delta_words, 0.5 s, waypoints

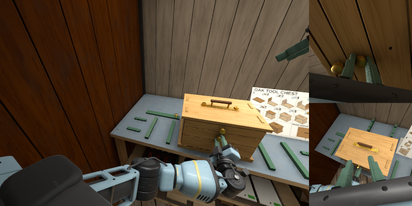R 401 66 387, -21 72 66, 95 0 30, 34. L 324 464 424, 27 0 96, -52 84 15, 23. Base. Head 30 31. Camera 600, 0 51 86, 100 0 0

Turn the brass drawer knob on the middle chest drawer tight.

R down 1 L up 1 away 1 tipaway 12 tipleft 44 close 23 B501500500 E499500
